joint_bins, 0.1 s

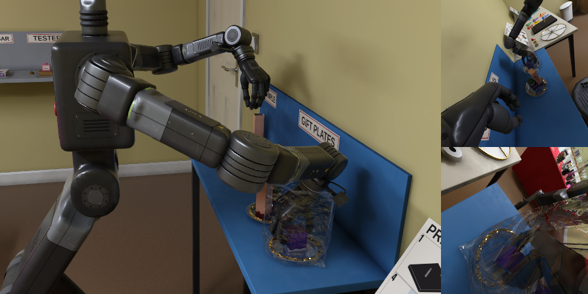R joints 66 36 -84 72 98 -87 -154, 458 -200 42, 25 28 -93, -97 0 -25, 55, tips 15 11 125, 24 81 126, 6 80 126, -10 41 58, -22 41 52. L joints 70 55 -56 103 99 -76 -27, 450 202 283, 0 0 -100, -34 94 0, 14, tips 15 -32 125, 24 -62 125, 6 -61 125, -10 -40 66, -21 -39 60. Torso joints 362. Base. Camera 33 -1186 648, 21 92 -33, 98 -22 1

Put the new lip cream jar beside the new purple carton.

128 128 128 128 128 128 128 150 128 128 128 128 128 128 128 128 128 128 128 128 127 128 131 128 128 128 128 128 128 128 39 128 128 128 128 128 128 128 128 128 128 128 128 128 128 128 128 128 128 128
